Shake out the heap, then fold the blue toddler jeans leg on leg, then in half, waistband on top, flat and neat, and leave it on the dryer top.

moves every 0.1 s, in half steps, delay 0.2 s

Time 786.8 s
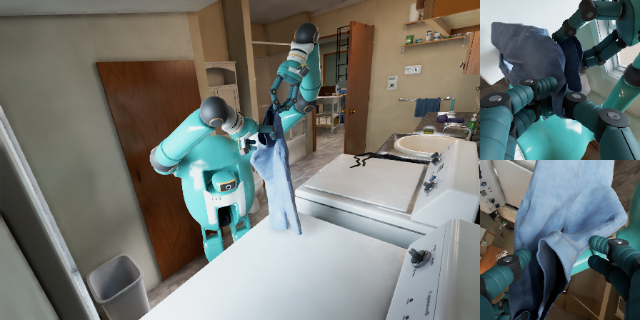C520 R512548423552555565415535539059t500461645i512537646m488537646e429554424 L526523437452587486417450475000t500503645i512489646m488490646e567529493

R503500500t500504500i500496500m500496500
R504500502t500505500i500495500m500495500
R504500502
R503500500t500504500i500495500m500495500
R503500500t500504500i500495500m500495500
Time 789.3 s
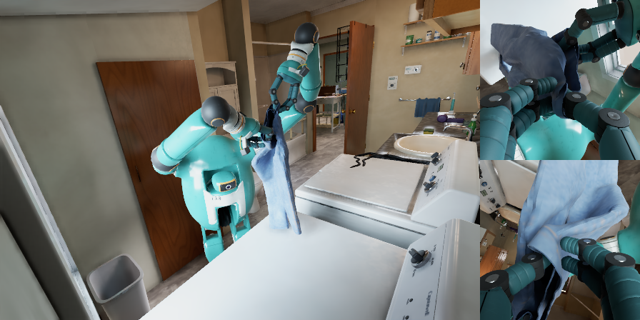C520 R513548423552555565415535539003t500487645i512508647m488507647e430553424 L526523437452587486417450475000t500503645i512489646m488490646e567529493

Rt500505500i500494499m500494499
Rt500506500i500495499m500495499
Rt500504498i500495498
Rt500515493i500487494m500487494
Rt500524487i500479489m500479489
R499498498t500528484i500476487m500476487
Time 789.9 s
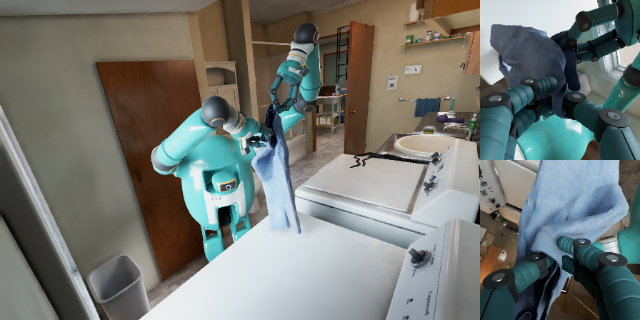C520 R513548423552555565415535539000t500489647i512504648m488505648e430553424 L526523437452587486417450475000t500503645i512489646m488490646e567529493

R496496498498504501500 L500498500498498501500
R493492498496508501500 L500496497498496501500
R489490496496510501500 L499494496500494503500
R488488495494512502500 L498492494498492504500
R486486493493516504500 L499492493498490504500
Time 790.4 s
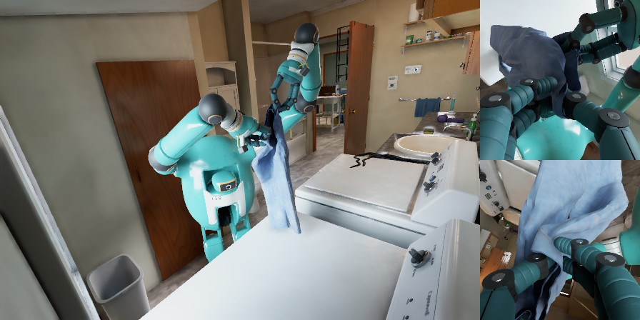C520 R512547423555556562416535541000t500490646i512502647m488503647e428553424 L526523437452586484418450473000t500503645i512489646m488490646e567529493

R484484493491518502500 L502490493497488503500
R481480493490520501500 L501490492497486505500
R479478491488522502500 L498488488495484507500
R479476491488524505500 L498488486497484505500
R478476490488526505500 L498488486497482505500
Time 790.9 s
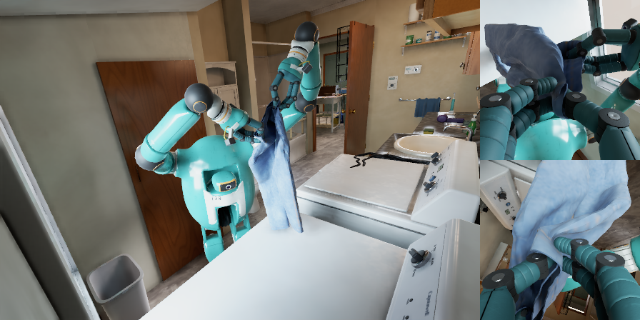C520 R507543421562562548423538552000t500490646i512502647m488503647e418550422 L526520434450584477424445466000t500503645i512489646m488490646e567529494

R477476491487526503500 L498490486497482505500
R478476492487526503500 L498490486495482507500
R479478491487526503500 L497490484495482507500
R479478491487526503500 L497490484497482505500
R479478491487526503500 L496492483497482505500
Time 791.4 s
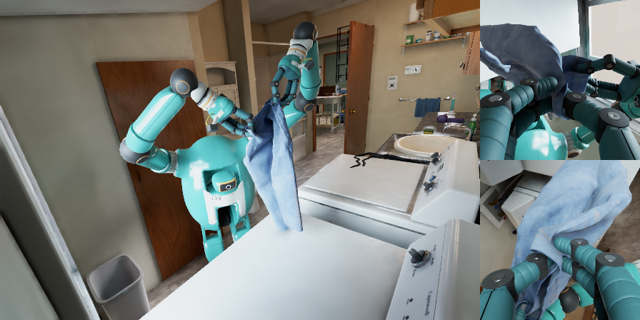C520 R502537417569568524436542564000t500490646i512502647m488503647e407543423 L525517430451580466433440456000t500503645i512489646m488490646e568528495

R479476491487528503500 L496492483494482505500
R481478493488528505500 L496492483494482505500
R482478494488526505500 L496492483495484507500
R481480493487526503500 L497494481497484505500
R482480491487526503500 L497496481497482505500
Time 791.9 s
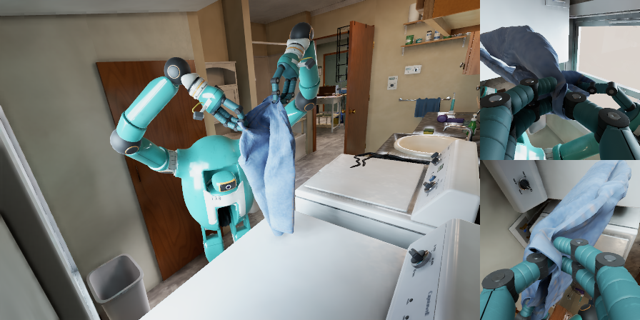C520 R496531414569572498452548573000t500490646i512501647m488502647e399536428 L524515425454576455445435448000t500503645i512489646m488490646e568528497

R482480491487526503500 L495494481495482504500
R482478494487526503500 L496494480494482502500
R482480494487526503500 L495496478494484502500
R484482493487528503500 L494496477495484504500
R485482492488528505500 L494496477494484502500
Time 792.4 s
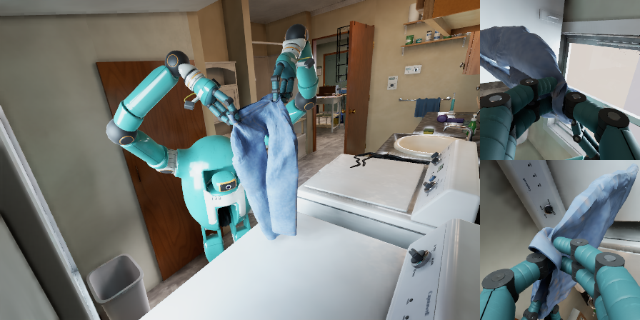C520 R491525412564572473469556577000t500490646i512501647m488502647e395529433 L523514419459572445456431443000t500503645i512489646m488490646e568527497

R484480493488526505500 L494496477494484502500
R484480493487526503500 L494496477494482502500e494490502
R484482493487526503500 L492496475494482502500e493490501
R484482493487526503500 L492496475494482502500e492492496
R485484492487528503500 L495498473494482502500e491492495
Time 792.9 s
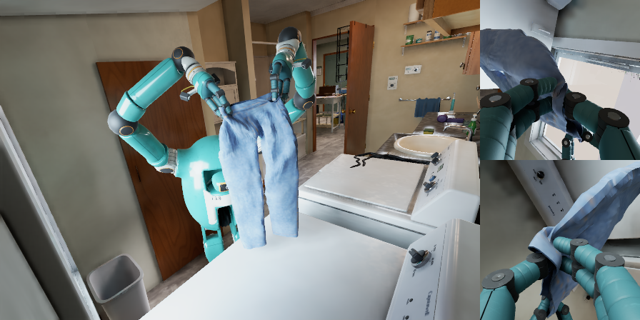C520 R487520409552570450486564575000t500490646i512501647m488502647e395522439 L521513412466568435467427440000t500503645i512489646m488490646e566526497

R485484492487528503500 L497496471494482502500
R485484494488526505500 L497498471495484504500
R484486493488524505500 L497498474495484504500
R485486494490522503500 L499500474496484501500
R486486496491520502500 L501500476497486500500
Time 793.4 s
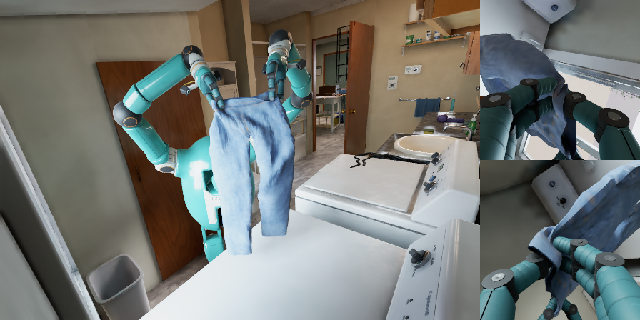C520 R483516407535564432501573569000t500490646i512501647m488503647e398516445 L518512404474564428479423439000t500503645i512489646m488490646e563524495

R486488496491518502500 L503500479497488500500
R486490496493516501500 L506502482497488500500
R487492497496514501500 L508502485497490500500
R487492497496510501500 L511502488498492501500
R489494499497506503500 L514502491
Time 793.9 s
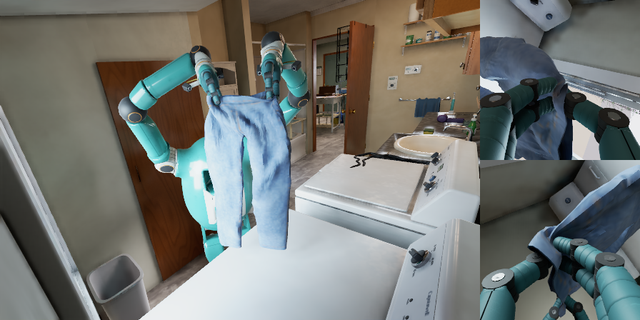C520 R481513405522559422510578562000t500490646i512501647m488503648e402513449 L515512399481562424485421440000t500503645i512489646m488490646e559522493

R490496501498504501500 L515502493
hold
hold
hold
hold
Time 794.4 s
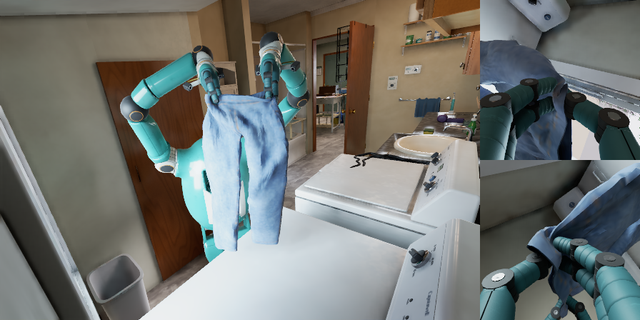C520 R481512405519558421512579560000t500490646i512501647m488503648e403513450 L514512398481561423487421440000t500503645i512489646m488490645e559522492

hold
hold
hold
hold
hold
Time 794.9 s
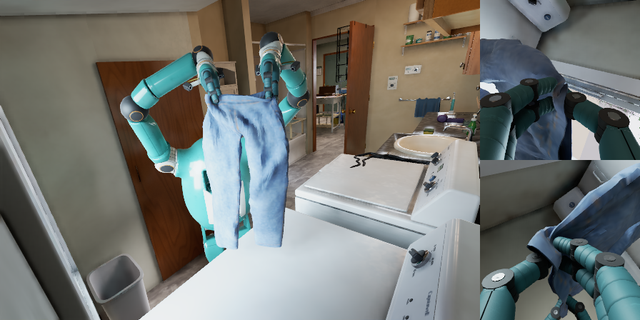C520 R481512405519558420512579560000t500490646i512501647m488503648e403513450 L514512398481561423487421440000t500503645i512489646m488490646e559522492

hold
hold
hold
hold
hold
